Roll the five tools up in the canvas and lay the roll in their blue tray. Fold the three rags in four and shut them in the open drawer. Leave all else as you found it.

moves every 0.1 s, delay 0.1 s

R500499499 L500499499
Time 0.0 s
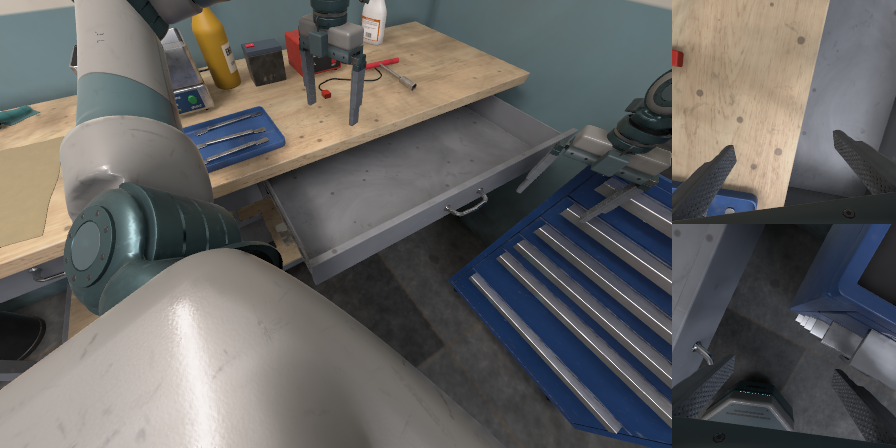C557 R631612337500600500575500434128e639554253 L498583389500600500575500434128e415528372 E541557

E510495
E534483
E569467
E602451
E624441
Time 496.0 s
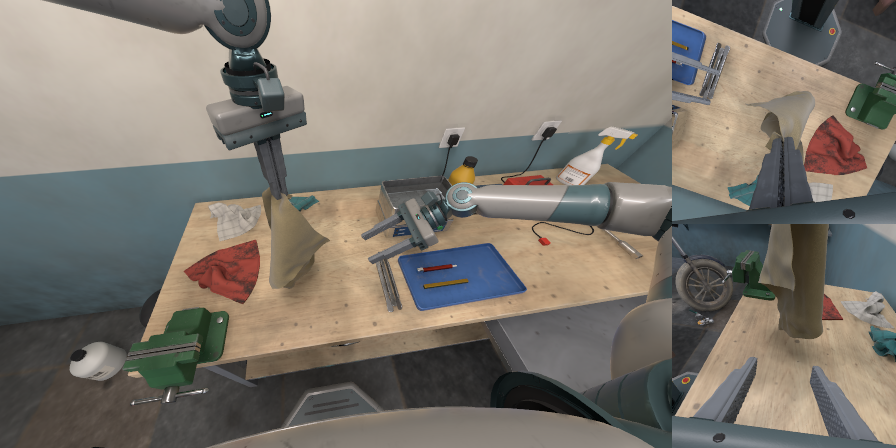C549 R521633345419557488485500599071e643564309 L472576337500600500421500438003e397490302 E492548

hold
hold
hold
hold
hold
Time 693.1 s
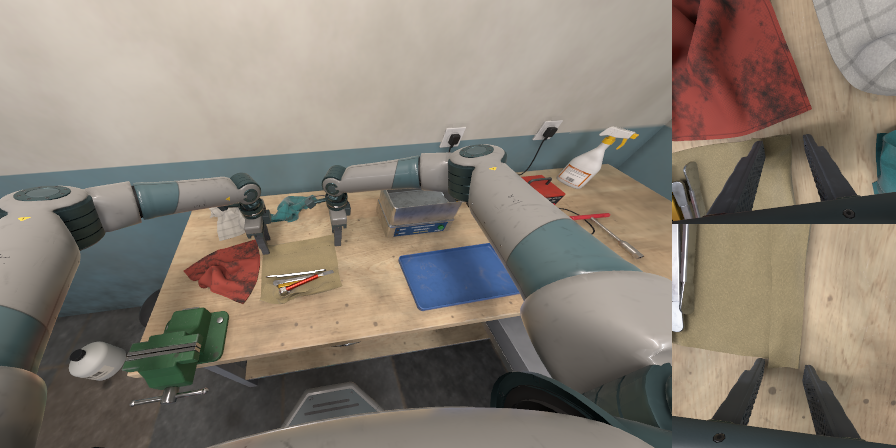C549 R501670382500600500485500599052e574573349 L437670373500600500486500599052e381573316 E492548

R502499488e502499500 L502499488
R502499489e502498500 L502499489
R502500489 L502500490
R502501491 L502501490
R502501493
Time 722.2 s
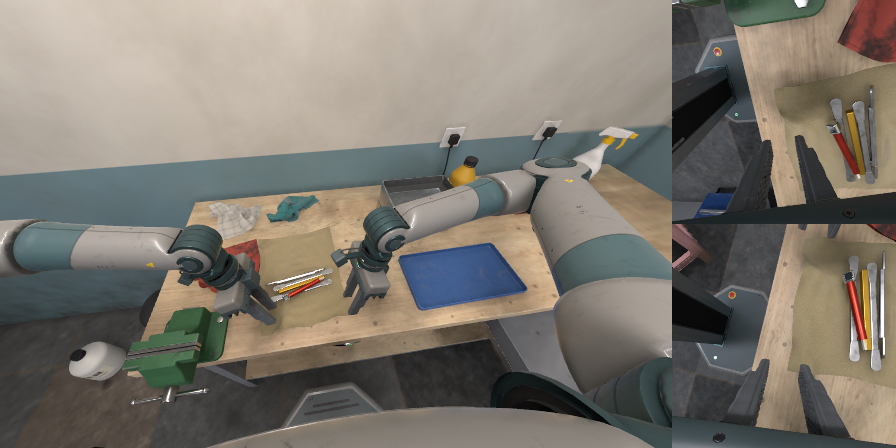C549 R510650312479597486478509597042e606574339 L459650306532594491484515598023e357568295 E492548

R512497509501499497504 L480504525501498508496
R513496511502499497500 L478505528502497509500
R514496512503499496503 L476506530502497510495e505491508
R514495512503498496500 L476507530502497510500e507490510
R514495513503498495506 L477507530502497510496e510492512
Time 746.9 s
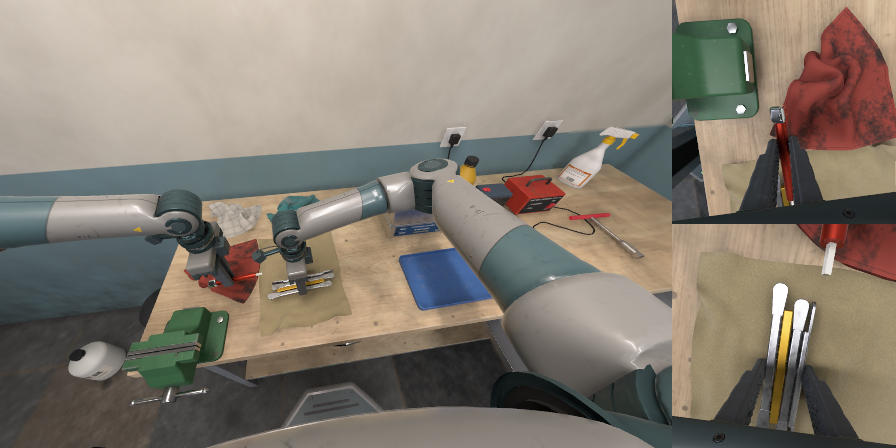C549 R473669335501600499477501597048e554580348 L426647327500600499477501597014e353556290 E492548

hold
hold
hold
hold
hold
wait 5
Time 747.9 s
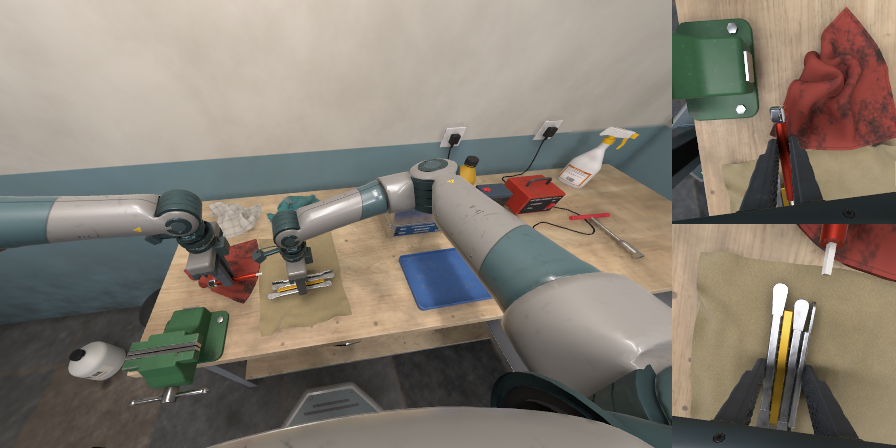C549 R473669335501600499477501597048e554580348 L426647327500600499477501597014e353556290 E492548

hold
hold
hold
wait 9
R501498499
R501500499
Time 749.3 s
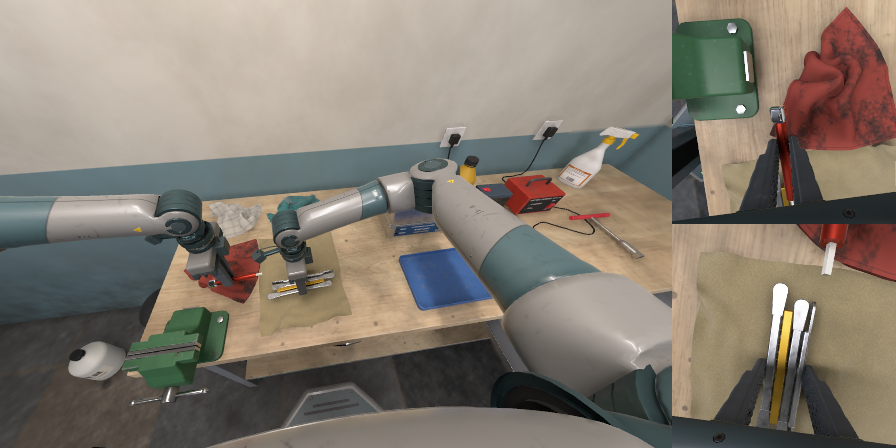C549 R473669335501600499477501597048e554580348 L426647327500600499477501597014e353556290 E492548

R501502499
R501503499
R501503499
R501502498
hold
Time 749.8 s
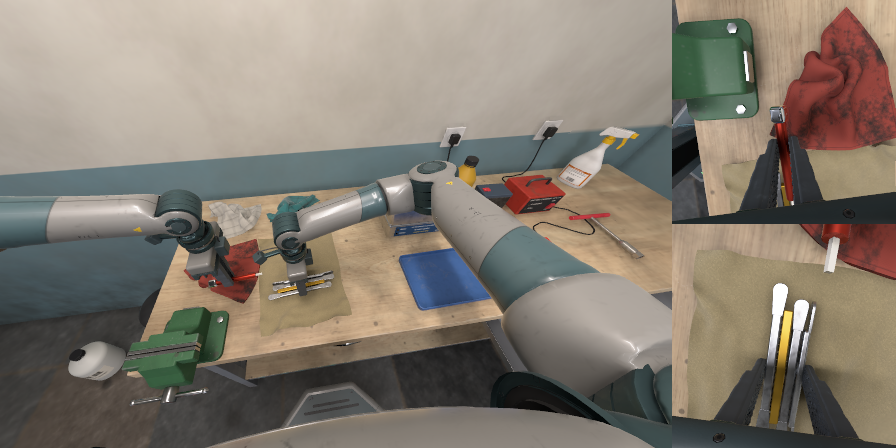C549 R473670335501600499477501597048e554582348 L426647327500600499477501597014e353556290 E492548

hold
hold
hold
R502499499
hold
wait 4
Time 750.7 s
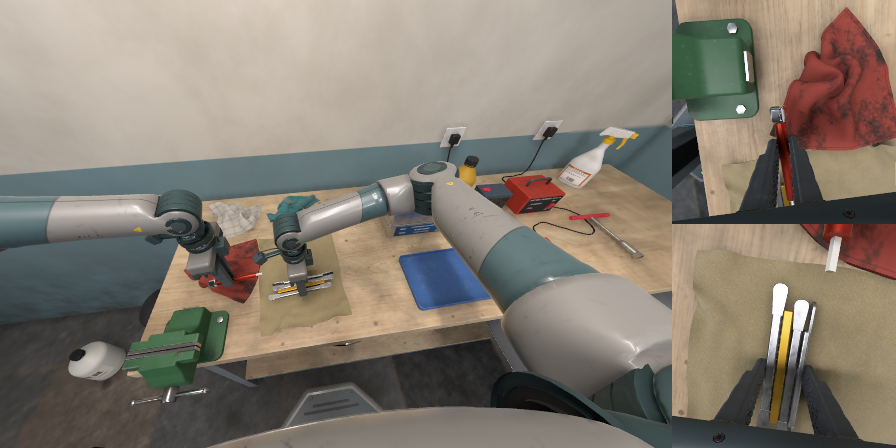C549 R473671335500600499477501597048e555582348 L426647327500600499477501597014e353556291 E492548

hold
hold
hold
hold
hold
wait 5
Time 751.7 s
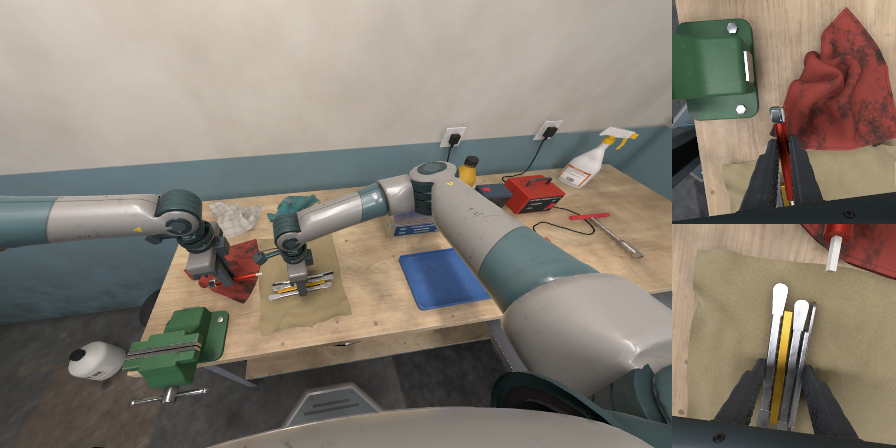C549 R473671335500600499477501597048e555582348 L426647328500600499477501597014e353556291 E492548

hold
hold
hold
hold
hold
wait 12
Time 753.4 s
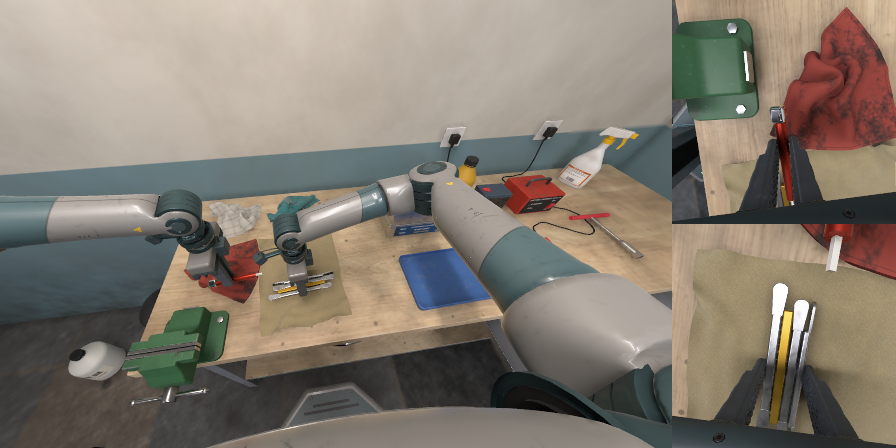C549 R473671335500600499477501597048e554582348 L426647328500600499477501597014e353556291 E492548

hold
hold
hold
hold
hold
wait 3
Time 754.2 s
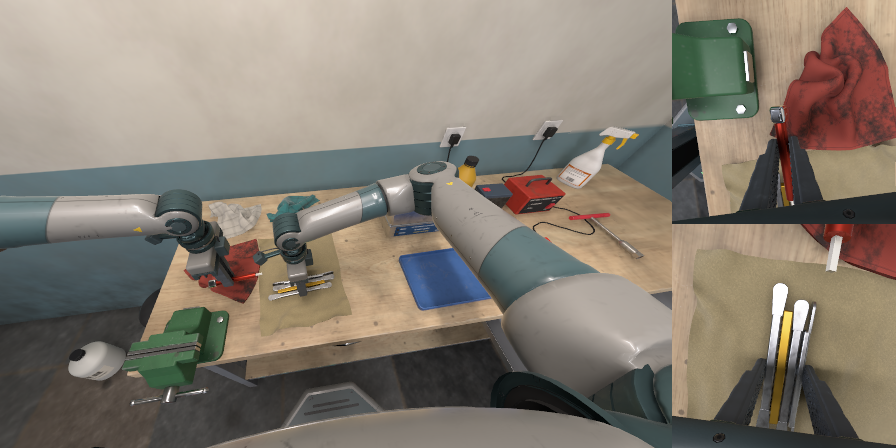C549 R473671335500600499477501597048e554582348 L426647328500600499477501597014e353556291 E492548

hold
hold
hold
hold
hold
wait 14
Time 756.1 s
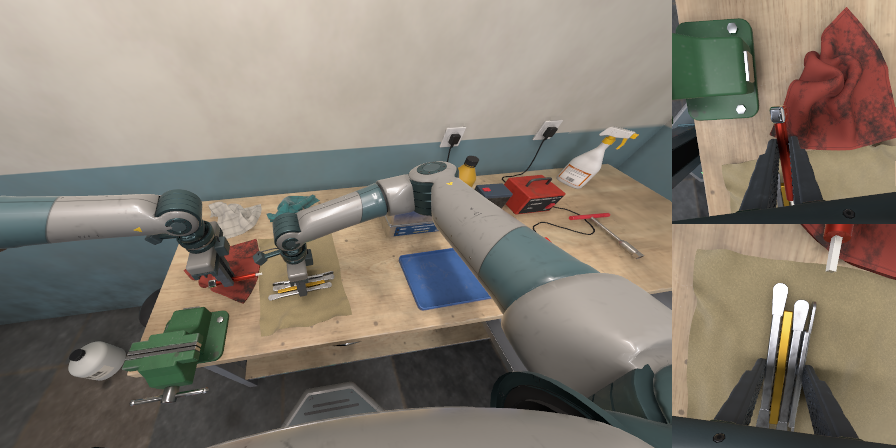C549 R473671335500600499477501597048e554582348 L426647328500600499477501597014e353556291 E492548

hold
hold
hold
hold
hold
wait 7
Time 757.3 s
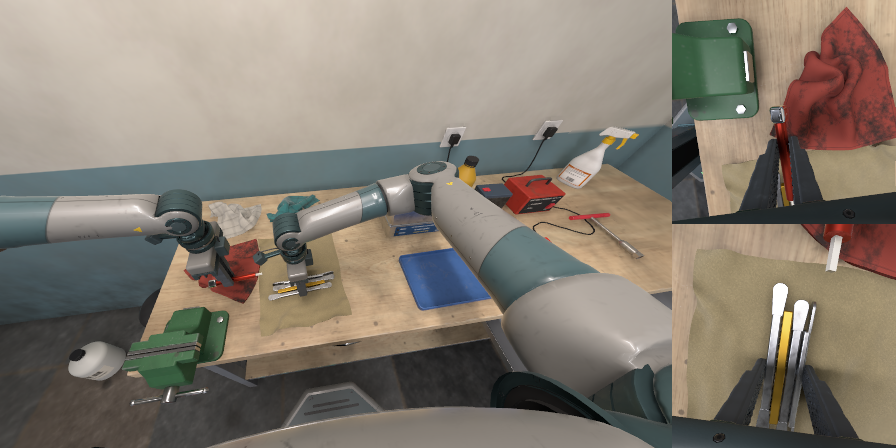C549 R473671335500600499477501597048e554582348 L426647328500600499477501597014e353556291 E492548

hold
hold
hold
hold
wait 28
R501498499500501500506
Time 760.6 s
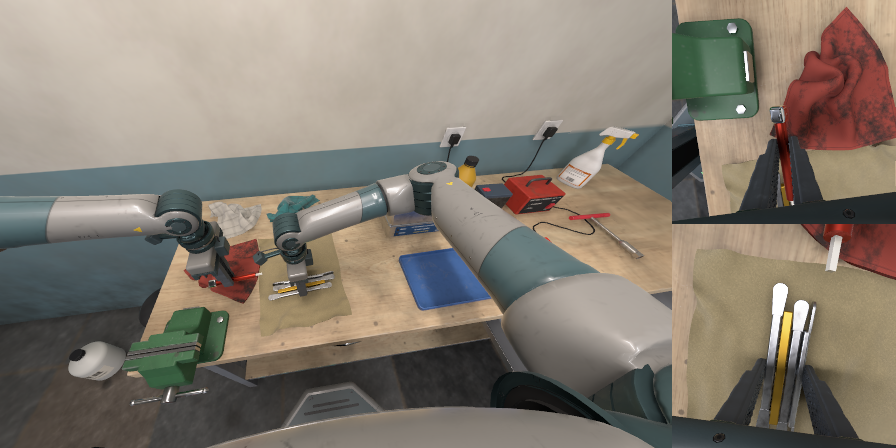C549 R473671335500600499477501597048e554582348 L426647327500600499477501597014e353556291 E492548

hold
hold
hold
hold
hold
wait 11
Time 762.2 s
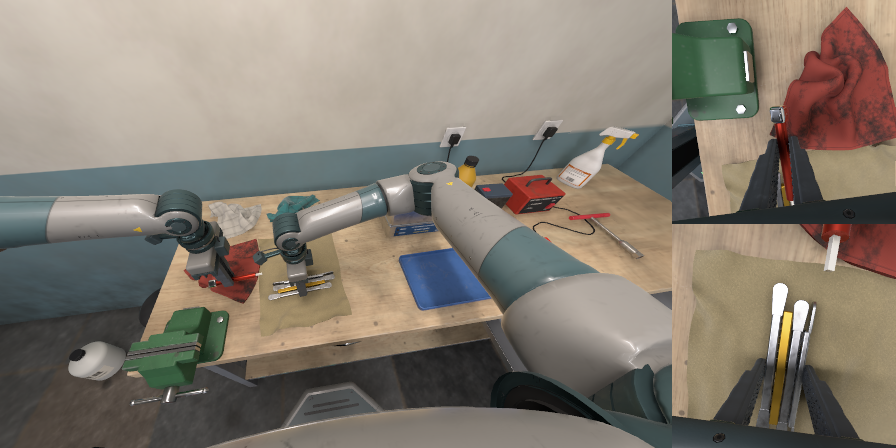C549 R473671335500600499478501598049e554582348 L426647327500600499477501597014e353556291 E492548

hold
hold
hold
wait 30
R502499499500500500510
hold
